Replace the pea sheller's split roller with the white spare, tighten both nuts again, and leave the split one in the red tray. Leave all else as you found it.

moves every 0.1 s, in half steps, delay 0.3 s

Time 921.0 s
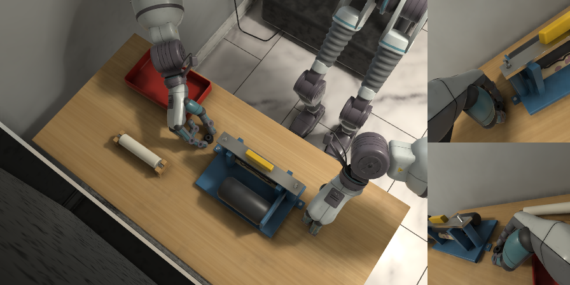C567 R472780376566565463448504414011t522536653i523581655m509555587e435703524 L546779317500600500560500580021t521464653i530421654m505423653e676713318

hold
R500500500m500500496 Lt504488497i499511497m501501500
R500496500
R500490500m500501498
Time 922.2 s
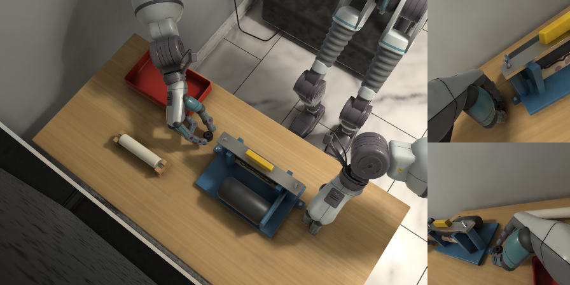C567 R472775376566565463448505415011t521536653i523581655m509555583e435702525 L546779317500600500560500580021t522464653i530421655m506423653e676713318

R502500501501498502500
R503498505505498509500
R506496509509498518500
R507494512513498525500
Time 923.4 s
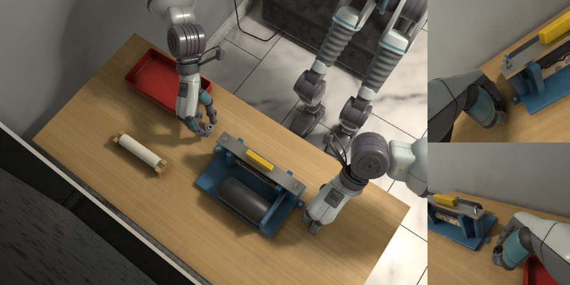C567 R474775383537591480450502414011t522537654i523581655m509555583e435700524 L546779317500600500560500580021t521464653i530421655m506423654e676713318

R513498517520498534500m500500498
R515498517518498535500
R513500517520496534500
R513502517520496534500e492512438
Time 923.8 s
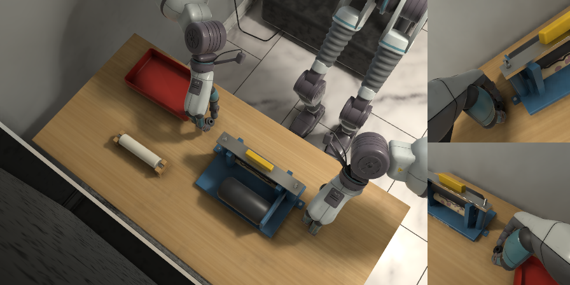C567 R475774387514599493450501413011t522537653i523580655m509556580e433701519 L546779317500600500560500580021t521464653i530421655m506423654e676713318

R514502515520498534500
R514502513520498534500
R512506507521498534500
R511510503522500536500
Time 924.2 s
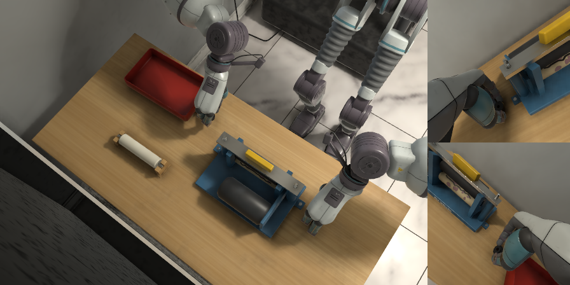C567 R476774391489599505452499413011t522537653i523580655m509555579e431704509 L546779317500600500560500580021t521464653i530421655m506423654e676713318

R510512499522500536500
R510512499521500534500e504518400
R510512499520500534500e505502395
R510512499520500536500e507490388
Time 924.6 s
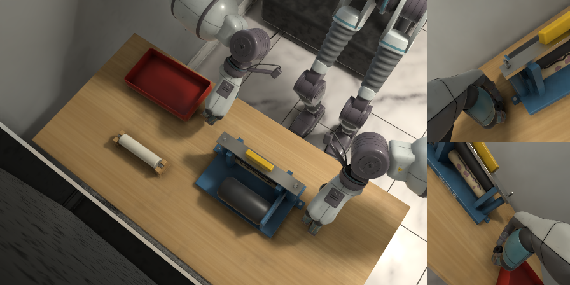C567 R477774393466592517452499412011t522537653i523580655m509555579e431709494 L546779317500600500560500580021t521464653i530421655m506423654e676713318

R510510497518500530500e511482394
R508510498516500523500e508476413
R508508498512500515500e508464421
R512508497510498514500e510428404
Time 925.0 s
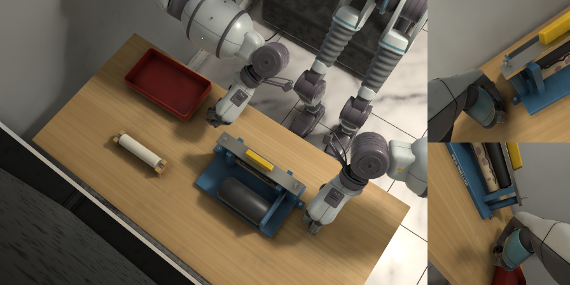C567 R478776393445579528452498412011t522537653i523580655m509555579e431710474 L546779317500600500560500580021t521464653i530421655m506423654e676713318

R508506498510500514500e518390381
R502504499511500520500e537374360
R502506501514502523500e560380345
R504508501515502525500e582396341
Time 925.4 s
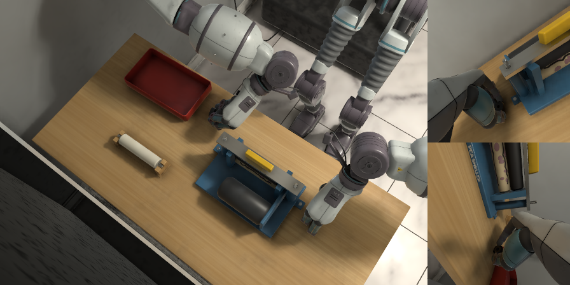C567 R479777393436569533453499412011t522537653i523580655m509555579e433701456 L546779317500600500560500580021t521464653i530421655m506423654e676713318

R506510498515502527500e599416345
R506510498518502528500e609438357
R506508500514502523500e597462389
R506506500510502516500e570480427
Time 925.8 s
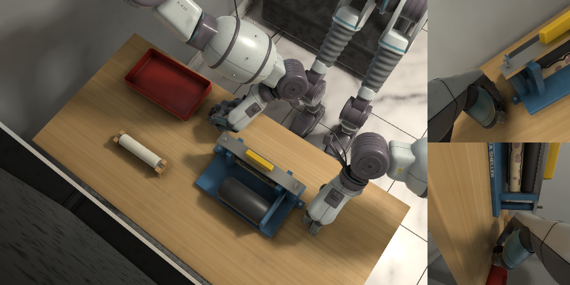C567 R478778394426554539453499412011t522537653i523580655m509555579e444678426 L546779317500600500560500580021t521464653i530421655m506423654e676713318

R504504501506502509500
Rt502508498i501493498
Rt502505499i501495499m500500501
Rt501504499i500496499m500500503
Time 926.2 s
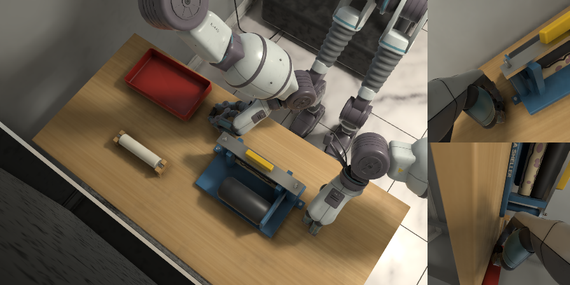C567 R479778394419539543453499412011t522537653i523580655m509555579e463669403 L546779317500600500560500580021t521464653i530421655m506423654e676713318

R500502500m500500504
R500504500m500499504
R500508500
R500508500
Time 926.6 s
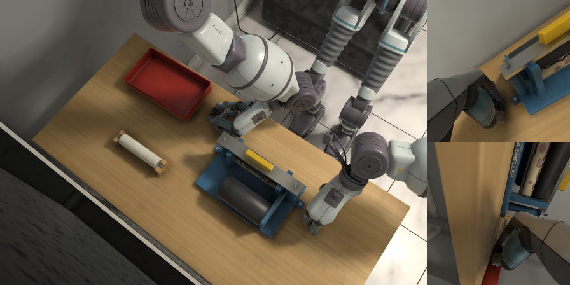C567 R479778394419538544452499412011t523536654i523581655m509555581e464669401 L546779317500600500560500580021t521464653i530421655m506423654e676713318

R500506500
R500504500
hold
hold
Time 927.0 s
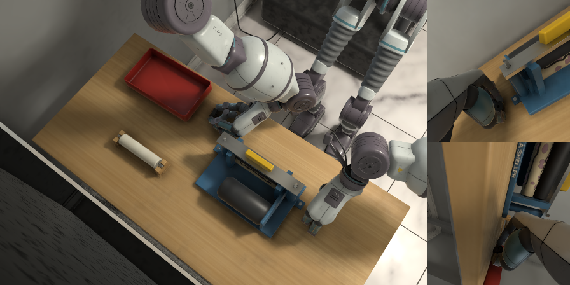C567 R479780394419538544452499412011t523536654i523581655m509554584e464670401 L546779317500600500560500580021t521464653i530421655m506423654e676713318

R498502501m500500501
Rt500502500i500498500
Rt501500500i500501500m500500499
Rt501499500m500500499
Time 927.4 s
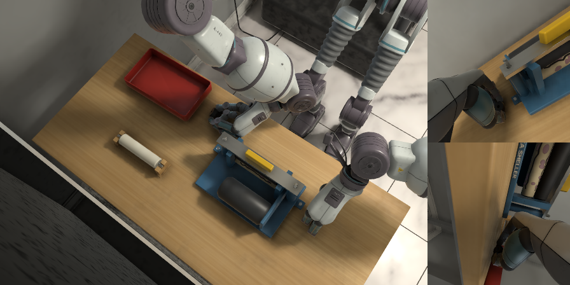C567 R479780394419538544452499412011t522536653i523581655m509554584e464670401 L546779317500600500560500580021t521464653i530421655m506423654e676713318

Ri500501500
Rt500499500i500501500
R500500500t500498500i500502500
Rt500494500i499505500m500500501
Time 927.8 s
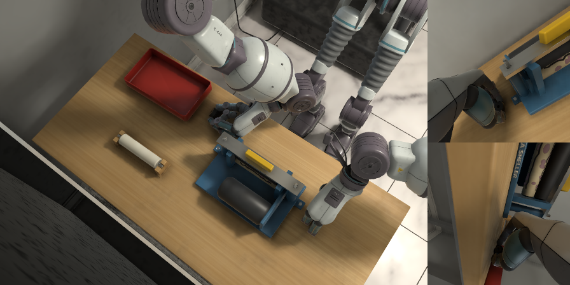C567 R479780394419538544452500412013t522535654i523582655m509554583e464670401 L546779317500600500560500580021t521464653i530421655m506423654e676713318

Rt500492500i499507500m500500503
Ri499505500
Rm500500507
Rt499500500m500500506
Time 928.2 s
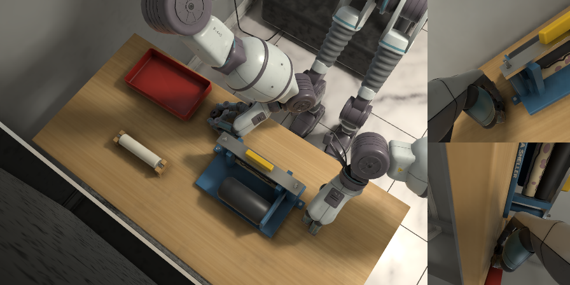C567 R479780394419538544452499412019t522531654i522586655m509554584e464670401 L546779317500600500560500580021t521464653i530421655m506423654e676713318

Rm500500504
Rm500501502
hold
R500498500499500498500 Lt502491498i499508498m500501500
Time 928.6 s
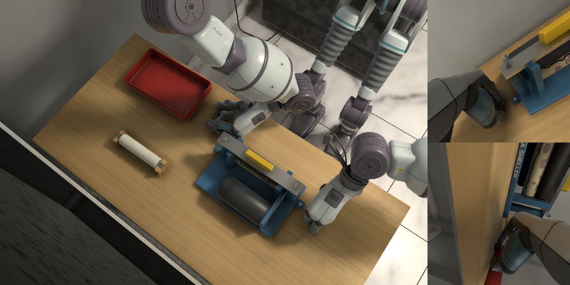C567 R479780394419538544452500412025t521527654i522590655m509554591e464670401 L546779317500600500560500580021t521464653i530421655m506423654e676713318

R500484500t500498500i500502500 Lt501497499i500503499m500501500
R498468501497500497500 Lt500501500i501500500m500499500
R495452497493500489500 Li500499500
R488442495489502480500
R484438494483504474500 Lt500501500i500499500m500498500
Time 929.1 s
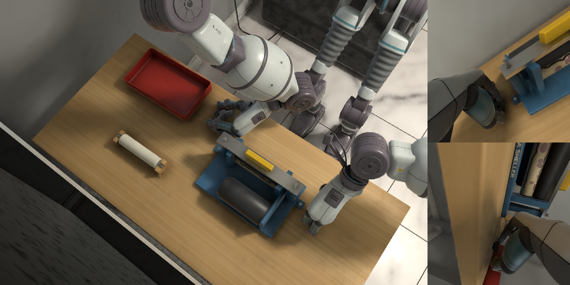C567 R479778394419539544452500412026t521526654i522591655m509555592e464669401 L546779317500600500560500580023t521465653i530420655m506423654e676713318

R480442495479504468500 L501494502t500503500i500497500m500496500
R480448493479504466500 L500474500t500507500i500494500m500492500
R480456493479504466500 L498450501t500505500
R480460493479504466500 L497420503t500502500i500498500m500496501
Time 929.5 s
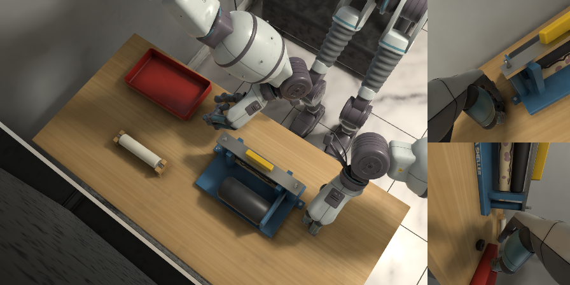C567 R477768393427554541451498413027t521525654i522592655m509555592e457655412 L546779317500600500560500580026t521466653i530418655m506421654e676713318

R478462494479504466500 L495400505e492460486
R476460494479504466500 L486386510e478456481
R476462496479504466500 L476388519e461462477
R476462496476504465500 L455402535e432474471
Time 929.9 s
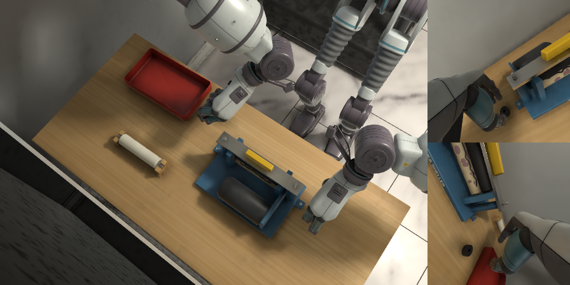C567 R474760391443576533448498415028t521525654i522592655m509555592e445643436 L545767317499600500560500580037t521471653i530413655m506414654e676710317

R478464494476504465500e461532655 L436422548e406486467
R476464494478504464500e462564659 L419454559e382500470
R474466495479504466500e469586655 L408480566e369510475
R474468497479504466500e481592644 L405498569e361516483
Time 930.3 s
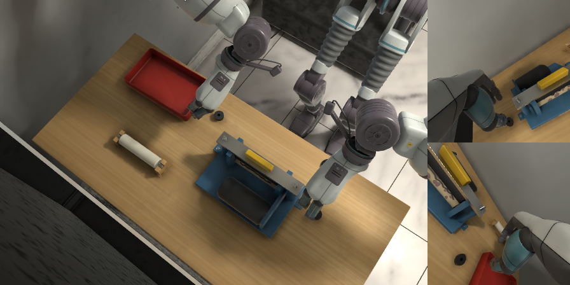C567 R471752389464591521444497417028t521525654i522592655m509555592e436640465 L539745322499600500560501580037t521471653i530414655m506414655e669702312

R477470498479504466500e494574626 L405504569e363518491
R481472497480502472500 L414512565e378518500
R487482497487502481500 L426528557
R495490497493502489500 L455538533
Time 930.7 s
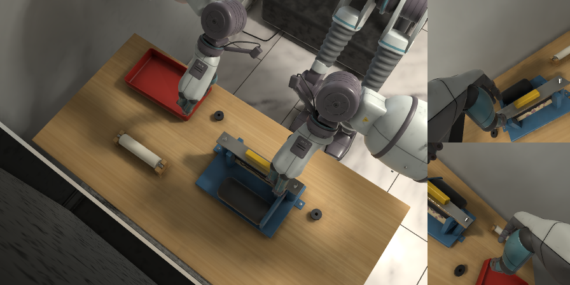C567 R467745387488599508442499419028t521525654i522592655m509555592e430655495 L520741336500600500560500580037t521471653i530414655m506414655e644704307

L481544513
L500530500
R502500499 L502512499
hold
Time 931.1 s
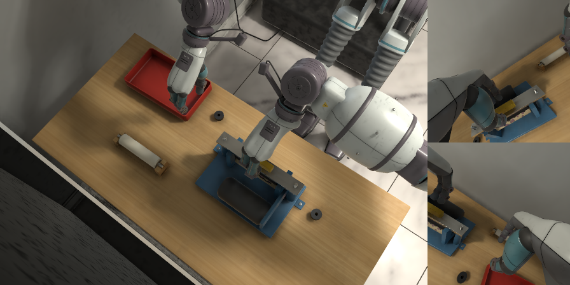C567 R465742387500600500440500420028t521525654i522592655m509555592e431661509 L507747345500600500559500580037t521471653i530414655m506414655e623709308

hold
hold
hold
Rt500498500i500502500m500500501
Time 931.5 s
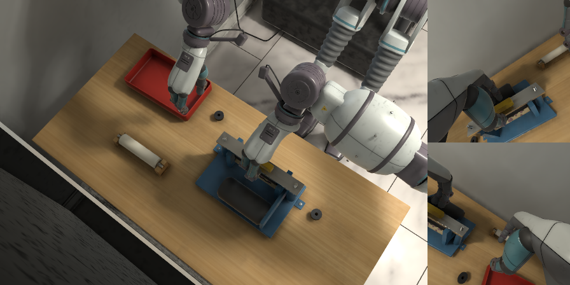C567 R465742387500600500440500420028t521525654i522592655m509555592e431661509 L507750345500600500560500580037t521471653i530414655m506414655e623711309

Rt500490501i501511502m499501514
Rt500477501i501523501m498513538
Rt500469499i506531498m497548555
Rt501472497i505523497m498570543
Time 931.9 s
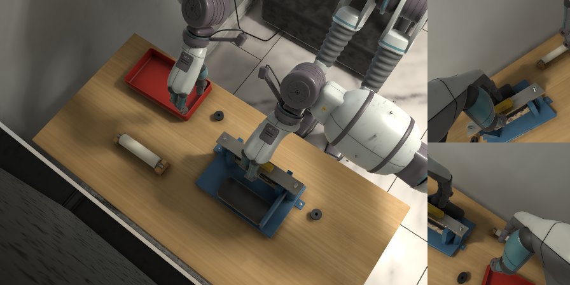C567 R465742386500600500440500420029t521524654i522593655m509555594e431661509 L507750345500600500560500580037t521471653i530414655m506414655e623711309

Ri506514497m499550520
Rm500527502
Rm500512500
hold
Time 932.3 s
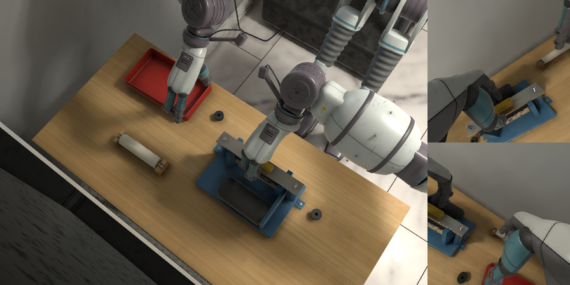C567 R465742387500600500440500420108t521490653i527626654m506612654e431661509 L507750345500600500560500580037t521471653i530414655m506414655e623711309

Rm500504500
hold
hold
hold
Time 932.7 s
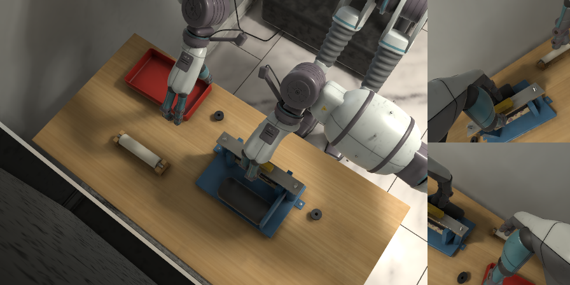C567 R465742387500600500440500420119t522486652i530630653m506630655e431661509 L507750345500600500560500580037t521471653i530414655m506414655e623711309

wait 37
Rt500507502i500492502m500497500 Lt500496500i500504500m500503500
Rt500511502i500489502m500494500 Lt500494500i500506500m500505500
Rt499513501i500487501m500491500 Lt500494500i500506500m500505500
Rt499511500i500489500m500490500 Lt500495500i500506500m500505500
Rt500509500i500490500m500489500 Lt500496500i500506500m500505500
Rt500509500i500490500m500489500 Lt500496500i500507500m500505500
Rt500510500i500490500m500489500 Lt500496500i500507500m500505500
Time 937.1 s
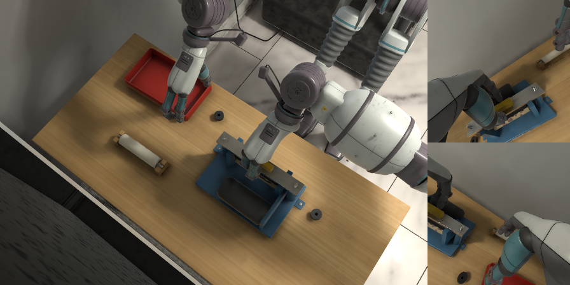C567 R465742387500600500440500420103t522497654i530618655m506624655e431661509 L507750345500600500560500580027t521466653i530419655m506418655e623711309

Rt500509500i500490500m500490500 Lt500496500i500501499m500505500
Rt500508500i500490500m500490500 Lt500495500i500500499m500506500
Rt500508500i500489500m500489500 Lt500494498i500508498m500502499
Rt500508500i500495500m500489500 Lt502478492i499519494m500507496
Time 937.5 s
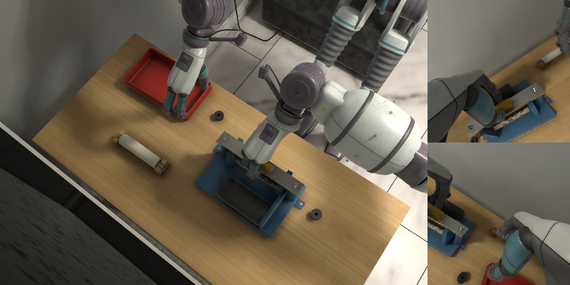C567 R465742387500600500440500420077t521509654i530604655m506610655e431661509 L507750345500600500560500580015t522461653i530426656m506424655e623711309

Rt500508500i500495500m500489500 Lt504464484i499528489m500513493
Rt500508500i500497500m500495500 Lt506458480i499531486m501515493
Rt500503500m500497500 Li501532486m501515493
Rt500501499i500497499
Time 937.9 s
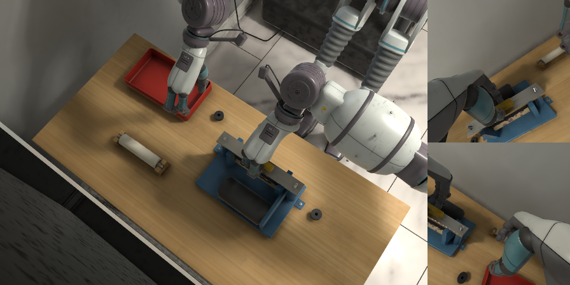C567 R465742386500600500440500420054t521520654i530592655m506596655e431661509 L507750345500600500560500580011t521458653i530427655m506426655e623711309

Rt500501500i500499500 Li501531485
Rt500502500m500499500 L501492502
L501476502
L501458502e492474494
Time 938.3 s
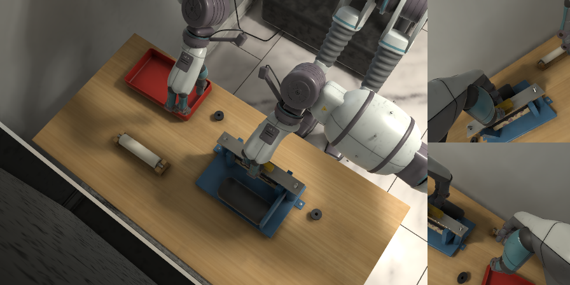C567 R465742386500600500440500420043t521526654i530589655m506590655e431661509 L507750345499600500560501580009t521457653i528428655m506427654e623711309

L503448505e490468494
L515448517e495472495
L534462541e499484496
L549484559e504498499
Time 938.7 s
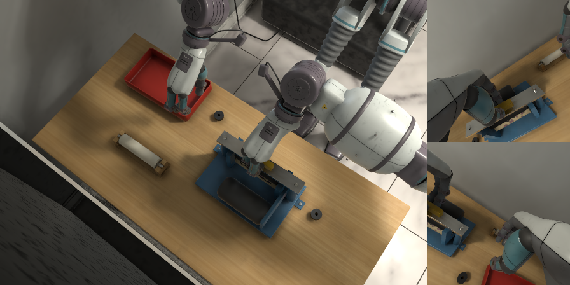C567 R465742386500600500440500420041t522527654i530589655m506589655e431661509 L507746345500600500560500580009t521458653i529428655m506427654e622709308

L556514570e505518503
L551544565e508534506
L539574552502500499500e513546509
L524592535e518554512
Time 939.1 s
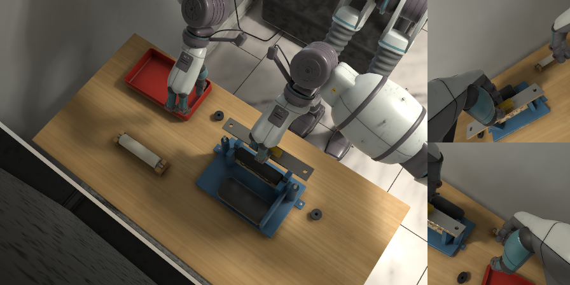C567 R465742387500600500440500420041t522527654i530589655m506589655e431661509 L513739353499600500560501580009t522458653i529428655m506428654e622706308

L516602521e521558515
L509596510e523552515
L503580505e520540511
L501558502e515528510
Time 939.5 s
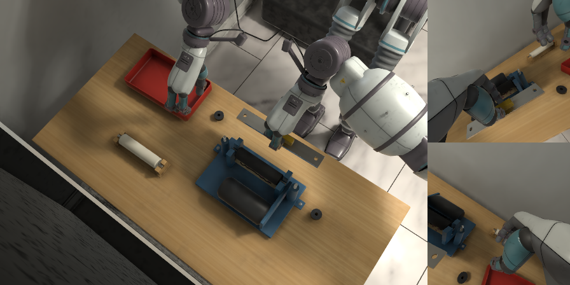C567 R465742387500600500440500420041t522527654i530589655m506589655e431661509 L521752364499600500560501580009t522458653i529428655m506428654e624714310

L501542502t505458479e510520508
L500526500e507510502
L500512500
hold
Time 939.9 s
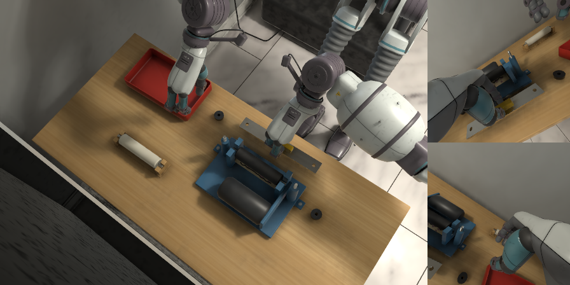C567 R465742386500600500440500420041t522527654i530589655m506589655e431661509 L522770365499600500560500580009t522458653i529428655m506428654e628723312

hold
L500500500
hold
hold
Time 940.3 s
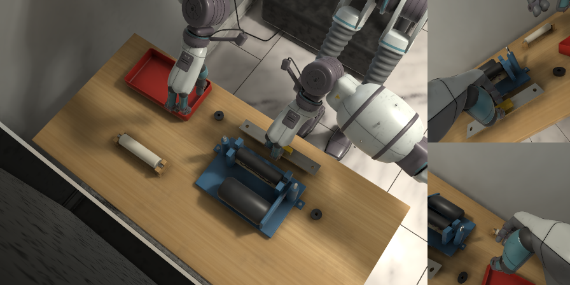C567 R465742387500600500440500420041t522527654i530589655m506589655e431661509 L522772365499600500560501580009t521458653i529428655m506428654e629725313

L500500500
L500498500
hold
hold
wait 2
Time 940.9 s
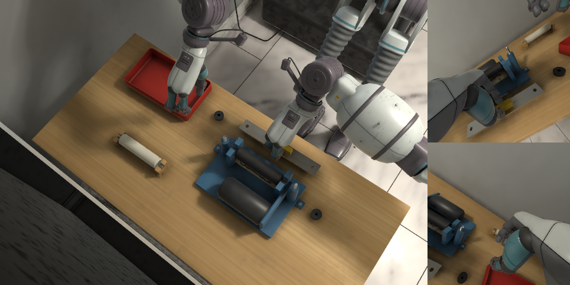C567 R465742387500600500440500420041t522527654i530589655m506589655e431661509 L523772365499600500560500580009t521458653i529428655m506428654e629725313

L500504500t502478492i500516494m500507497
L500506500500502500500t501500500i500501500m500501500
Lt500501500i500499500m500499500
L500506500500500500500
L500504500i500499500m500498500
L500498500t500500499i500499500
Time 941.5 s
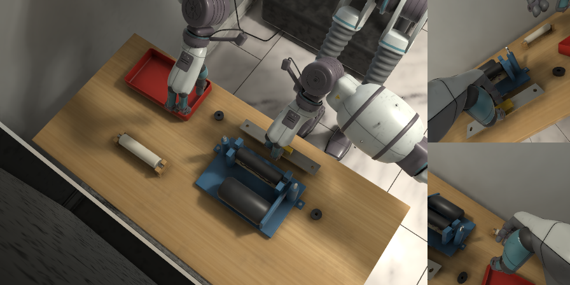C567 R465742387500600500440500420041t522527654i530589655m506589655e431661509 L522772365499600500560500580012t521460653i529428655m506428655e629725313

L500480500t500503500i500495500m500495500
L500460500t500507500i500490499m500492500
L497432497t500509500i500489499m500490500e484464488
L494414493t500510500i500490499m500490500e479452485
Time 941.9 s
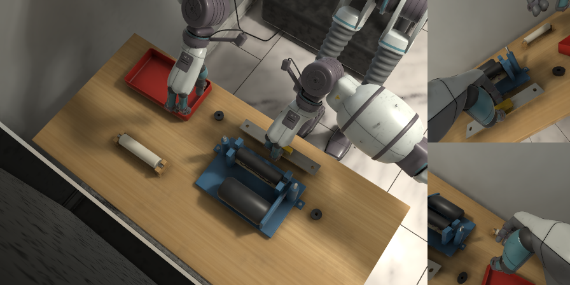C567 R465742386500600500440500420041t522527654i530589655m506589655e431661509 L523773365499600500560500580015t521461653i529425655m506425655e629725313

L484408477i500493500m500493500e479446485
L473420462499500498500m500496500e482450486
L457446441e489460489
L446472430e492474494
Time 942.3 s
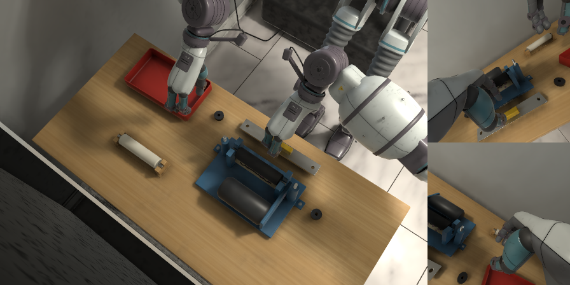C567 R465742386500600500440500420041t522527654i530589655m506589655e431661509 L522758364498600500560501580038t521471653i529413654m506413655e627719311

L448502429e498490499
L455524440e499504502
L473542462498498501500e503516503
L489552482e506524507
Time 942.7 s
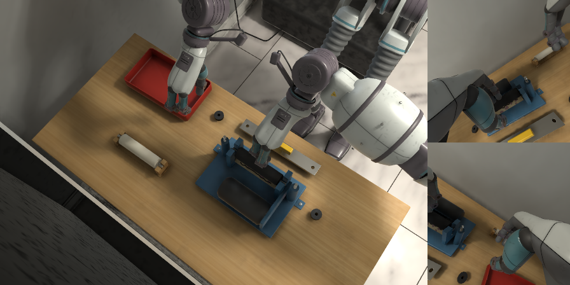C567 R465742387500600500440500420041t522527654i530589655m506589655e431661509 L512748352500600500560500580042t521473653i529410654m506411655e624710308

L499552496e510524506
L500542500
L500524500
L500510500
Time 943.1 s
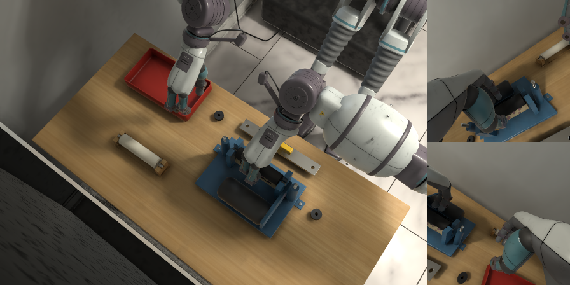C567 R465742386500600500440500420041t522527654i530589655m506589655e431661509 L508757345500600500559500580042t521474653i529410654m506411655e624713309

hold
hold
Lt500498500i501501500m500502500
Lt500495500i501505500m500505500
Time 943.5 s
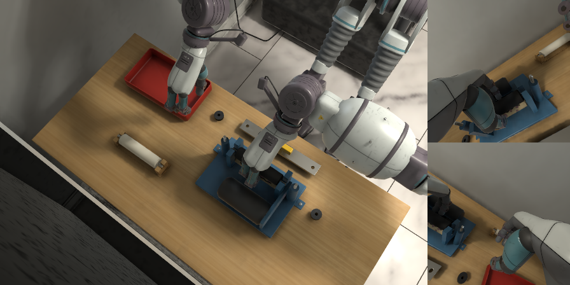C567 R465742386500600500440500420041t522527654i530589655m506589655e431661509 L508761345500600500559500580042t521474653i529410654m506411655e625715310

Li500505500m500505500
Lt500496500i500505500m500505500
Lt500497500i500505500m500505500
Lt500501500i500501500m500501500
Lt501485497i500509498m500505498
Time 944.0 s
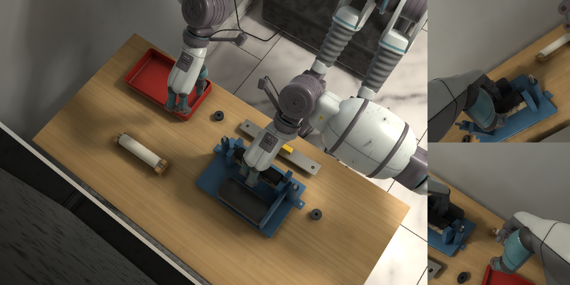C567 R465742387500600500440500420041t522527654i530589655m506589655e431661509 L508761345500600500559500580034t521469653i530415655m506416655e625715310

Lt503469490i499519494m500510496
L500496500t504462486i499524492m500513495
L500480500t504466487i499522492m501512495
L500458500t504467488m501514495
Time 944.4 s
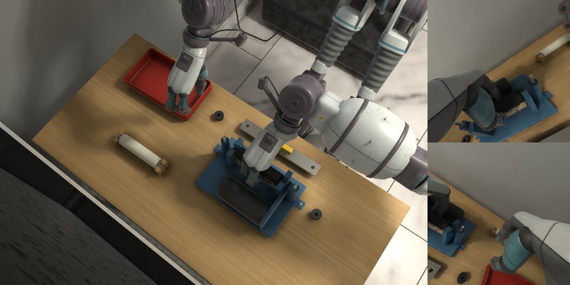C567 R465742386500600500440500420041t522527654i530589655m506589655e431661509 L508761345500600500559500580029t521467653i530418654m506417655e625715310

L502438499t503470490i500521493m501512496
R502500499 L508428498t503473491i500518494m500511496e497462490
R513500488498500501500 L527424484t502476493i500516495m500510497e524454487
R530500473 L552434470t502479494i500514496m500509497e557460489
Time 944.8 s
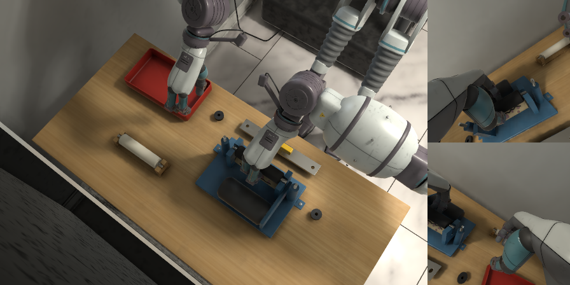C567 R465742386500600500440500420041t522527654i530589655m506589655e431661509 L508756345500600500559500580027t521466653i529418654m506418654e624714309

R552500453499500502500 L577456455t502481495i500513497e595466491
R568500438497500503500 L593480446t501482496i500512497m501507498
R578500429497498503500 L602494440
R579500431497500503500e507476370 L600498440t501482495i500511497e639482517
